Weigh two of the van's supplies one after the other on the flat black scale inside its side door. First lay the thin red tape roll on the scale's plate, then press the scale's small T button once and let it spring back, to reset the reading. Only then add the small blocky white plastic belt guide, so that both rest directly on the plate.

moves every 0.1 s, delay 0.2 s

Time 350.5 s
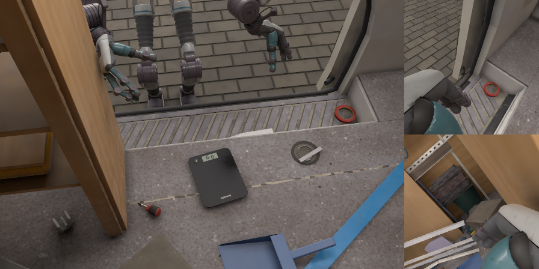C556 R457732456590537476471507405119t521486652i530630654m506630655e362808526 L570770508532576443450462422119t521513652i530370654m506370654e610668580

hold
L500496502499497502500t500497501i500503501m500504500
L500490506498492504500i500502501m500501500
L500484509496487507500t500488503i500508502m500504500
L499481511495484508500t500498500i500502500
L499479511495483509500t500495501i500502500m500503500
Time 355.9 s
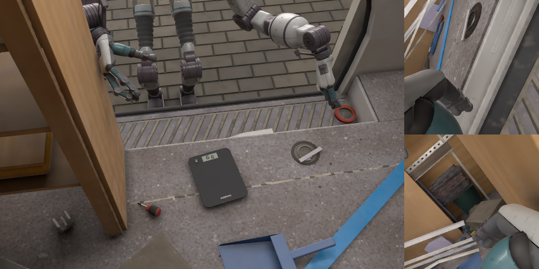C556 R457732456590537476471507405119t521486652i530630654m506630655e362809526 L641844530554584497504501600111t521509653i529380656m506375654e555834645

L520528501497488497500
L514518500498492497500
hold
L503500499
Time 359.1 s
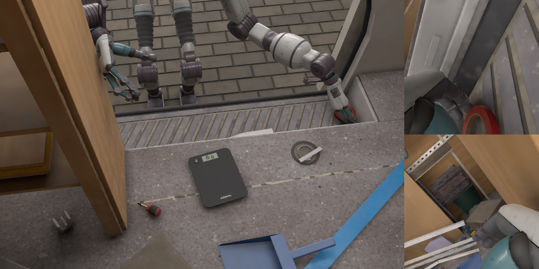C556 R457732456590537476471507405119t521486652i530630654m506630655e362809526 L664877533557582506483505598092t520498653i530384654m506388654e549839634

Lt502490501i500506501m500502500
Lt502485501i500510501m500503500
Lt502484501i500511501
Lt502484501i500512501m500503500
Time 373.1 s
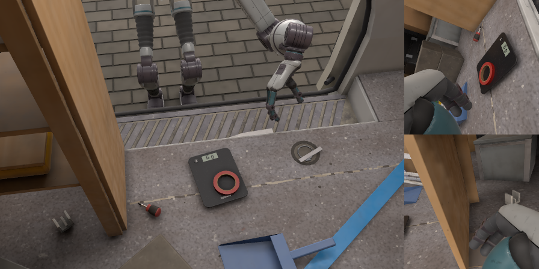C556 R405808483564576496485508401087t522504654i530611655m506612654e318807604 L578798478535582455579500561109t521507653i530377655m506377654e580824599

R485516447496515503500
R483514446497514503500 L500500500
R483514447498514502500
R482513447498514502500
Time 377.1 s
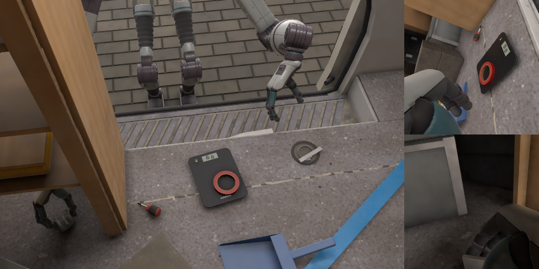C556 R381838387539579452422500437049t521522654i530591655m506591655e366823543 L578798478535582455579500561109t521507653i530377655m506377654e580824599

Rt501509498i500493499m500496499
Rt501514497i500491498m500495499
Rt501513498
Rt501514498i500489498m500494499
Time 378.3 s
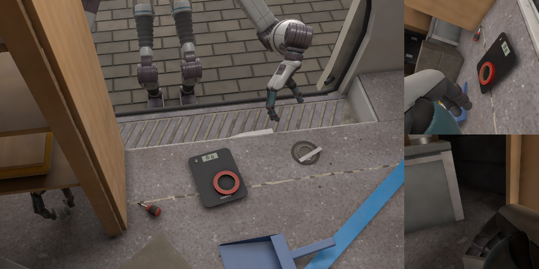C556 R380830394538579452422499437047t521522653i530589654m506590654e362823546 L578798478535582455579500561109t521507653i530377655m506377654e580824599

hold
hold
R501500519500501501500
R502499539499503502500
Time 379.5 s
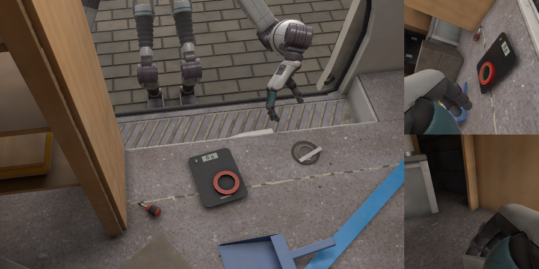C556 R384828438527579445418489445047t521522653i530589654m506590654e357834582 L578798478535582455579500561109t521507653i530377655m506377654e580824599

R526499554499504504500e516508543
R531499552499503503500e520507541
R536499548499502503500e524507536
R540498544500502503500e528507531
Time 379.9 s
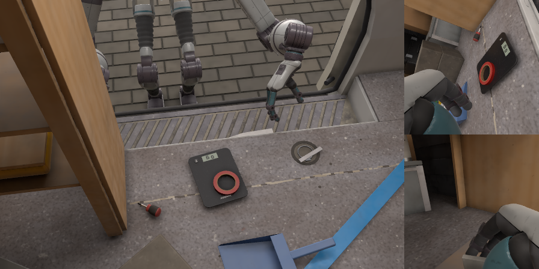C556 R393827460519578441416483449047t521522653i530589654m506590654e362837602 L578798478535582455579500561109t521507653i530377655m506377654e580824599

R545499539500502502500e532508524
R549498533500502502500e536508518
R553499527e536508509
R556497521e521506493
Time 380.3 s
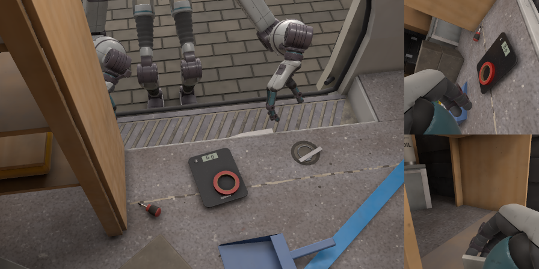C556 R409827478515578440415479452047t521522653i530589654m506590654e373840615 L578798478535582455579500561109t521507653i530377655m506377654e580824599

R557496513500498499500e513505481
R556494504500495498500e504504467
R552494487502490497500e505504457
R547496471503486496500e509504452
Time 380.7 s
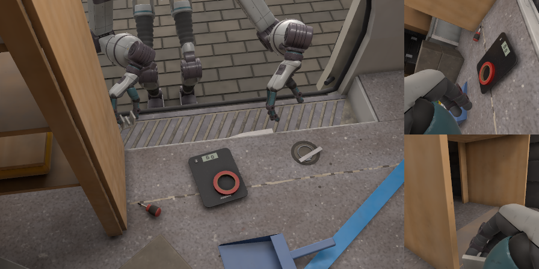C556 R431825486514578439415478452047t521522653i530589654m506590654e383843614 L578798478535582455579500561109t521507653i530377655m506377654e580824599

R546497461504485496500e507501443
R546497460504486496500e503497437
R546497460504487496500e510495442
R546498461504488496500e510493444
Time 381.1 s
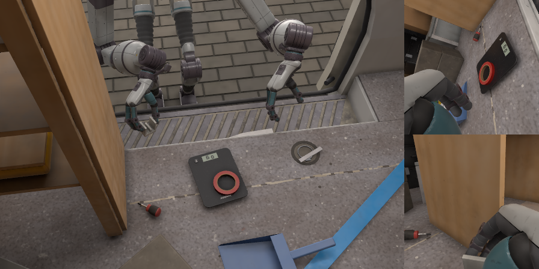C556 R451824475527580446424484437047t521522653i530589654m506590654e386844596 L578798478535582455579500561109t521507653i530377655m506377654e580824599

R547498462503489496500e508490443
R546498461503489496500e509488445
R546499461503489496500e507484445
R546498462503490495500e508481447
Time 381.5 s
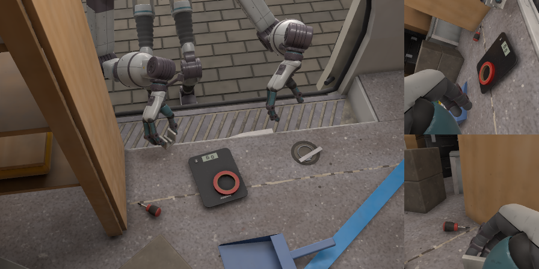C556 R470823460539581455434491426047t521522653i530589654m506590654e390841572 L578798478535582455579500561109t521507653i530377655m506377654e580824599

R544498463502491496500e503478447
R542498466502491496500e506479454
R535499470501492496500e501478458
R528499477501494496500e501482467
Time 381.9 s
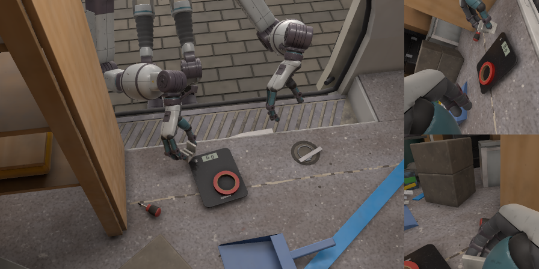C556 R489823446548580464444497417047t521522653i530589654m506590654e394834551 L578798478535582455579500561109t521507653i530377655m506377654e580824599

R515499486e500489481
R507499494500498499500
R501499499
Rt500515498
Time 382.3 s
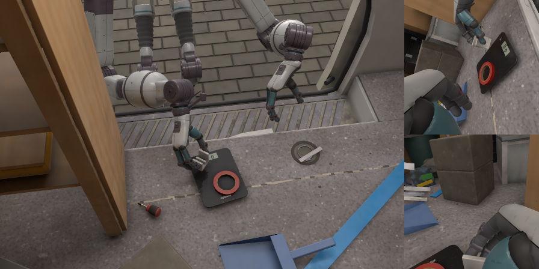C556 R499823438553579469449500414047t521522653i530589654m506590654e395827537 L578798478535582455579500561109t521507653i530377655m506377654e580824599

hold
hold
R505509493
R509518487
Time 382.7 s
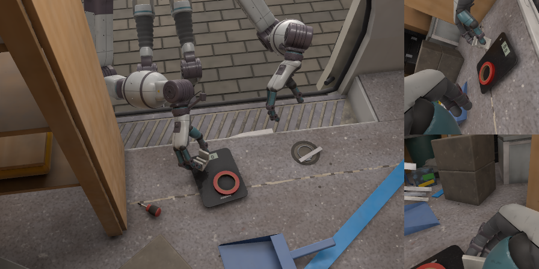C556 R499823438553579469450500413047t521522653i530589654m506590654e395827537 L578798478535582455579500561109t521507653i530377655m506377654e580824599

R510522487
R508520490
R506517494e503501501
R504514497e501500501
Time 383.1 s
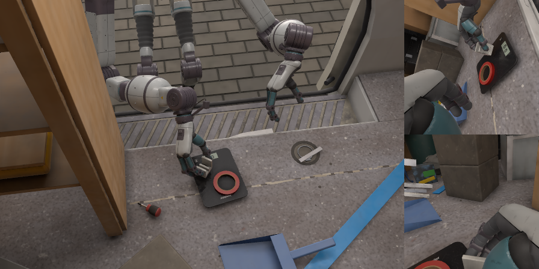C556 R502829434553579469450500413047t521522653i530589654m506590654e397827537 L578798478535582455579500561109t521507653i530377655m506377654e580824599

R502508498
R501503499
R500502500
hold
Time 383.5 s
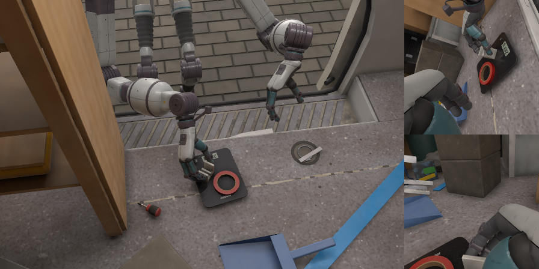C556 R503834433553579469450500413047t521522653i530589654m506590654e398827537 L578798478535582455579500561109t521507653i530377655m506377654e580824599

Rt501511499i499493499m500496499
Rt500504500i500498500m500499500
R500501500t500499500i500501500m500501500
hold
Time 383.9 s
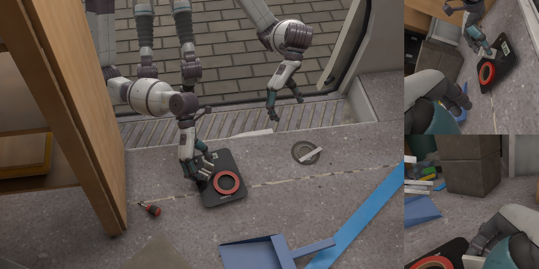C556 R503834433553579469450500413047t521522653i530589655m506590654e398828537 L578798478535582455579500561109t521507653i530377655m506377654e580824599

Rt500499500i500501500m500501500
Ri500501500m500501500
Rt500497500i500503500m500503500
Rt500494500i500508500m500507500
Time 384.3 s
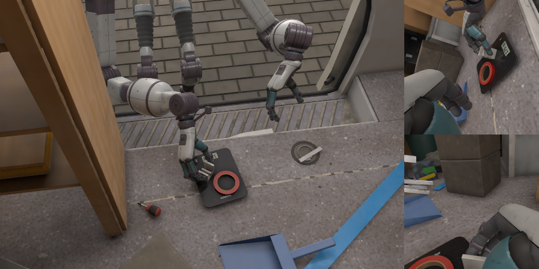C556 R503834433553579469450500414051t521520653i530591655m506591654e398828538 L578798478535582455579500561109t521507653i530377655m506377654e580824599

Rt500492500i500511500m500510500
Rt500491500i500512500m500512500
R499498500t500490500i500511500m500511500
R496488503t500490500i500511500m500511500
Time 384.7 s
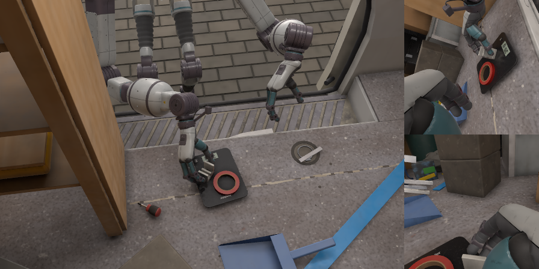C556 R503834433553579469450500414066t521513653i530600655m506600655e398828538 L578798478535582455579500561109t521507653i530377655m506377654e580824599

R490477506t500489500i499511500m500511500
R483467509t501489500i499511500m500511500e488496495
R477463512i500508500m500508500e482495494
R470464514t500497500m500505500e477495497
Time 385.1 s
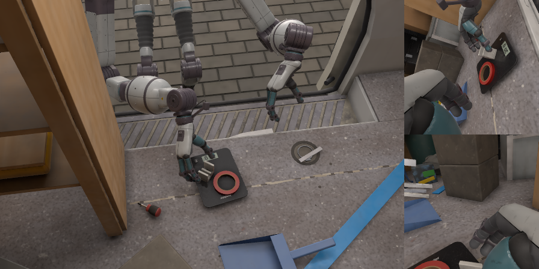C556 R501828434553579469450500414094t521500654i530615655m506614655e397827537 L578798478535582455579500561109t521507653i530377655m506377654e580824599

R465468516e473496501
R461472517e470496504
R460474517e469496506
R463477517e471496506
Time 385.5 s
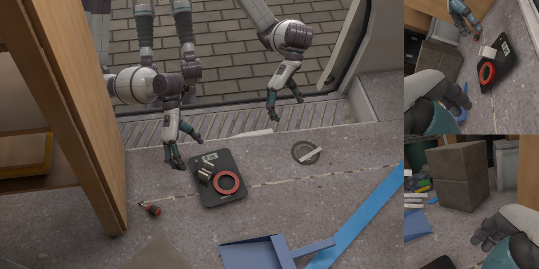C556 R488814440553579469450500414105t521495654i530621655m506621655e388826536 L578798478535582455579500561109t521507653i530377655m506377654e580824599

R467480515e474496505
R472484512e478496504
R477487509e482495503
R487492505
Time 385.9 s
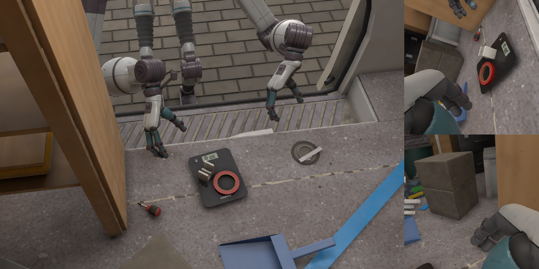C556 R474804446553579469450500414105t521495654i530621655m506621655e377824539 L578798478535582455579500561109t521507653i530377655m506377654e580824599

hold
hold
hold
hold
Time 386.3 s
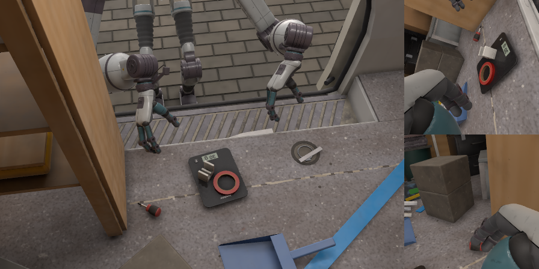C556 R469802448553579469450500414105t521495654i530621655m506621655e372823540 L578798478535582455579500561109t521507653i530377655m506377654e580824599

R500500501
hold
hold
hold
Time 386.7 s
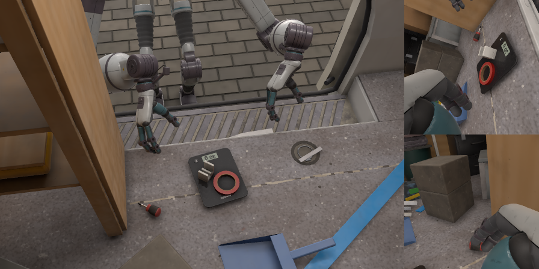C556 R469802448553579469450500414105t521495654i530621655m506621655e372823540 L578798478535582455579500561109t521507653i530377655m506377654e580824599

hold
hold
hold
hold
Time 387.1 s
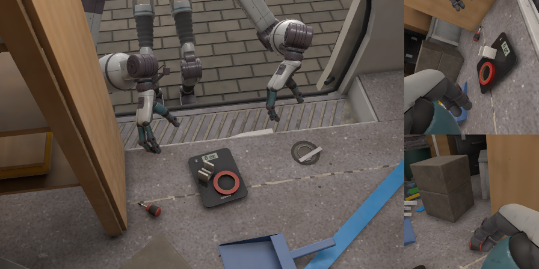C556 R469802448553579469450500414105t521495654i530621655m506621655e372823540 L578798478535582455579500561109t521507653i530377655m506377654e580824599

hold
hold
hold
hold
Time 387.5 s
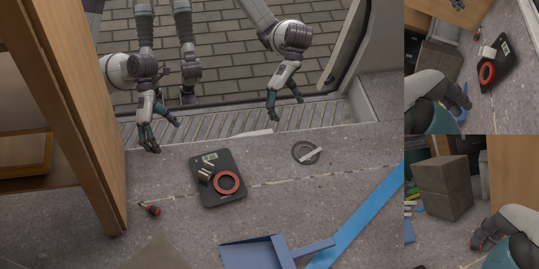C556 R469802448553579469450500414105t521495654i530621655m506621655e372823540 L578798478535582455579500561109t521507653i530377655m506377654e580824599

done
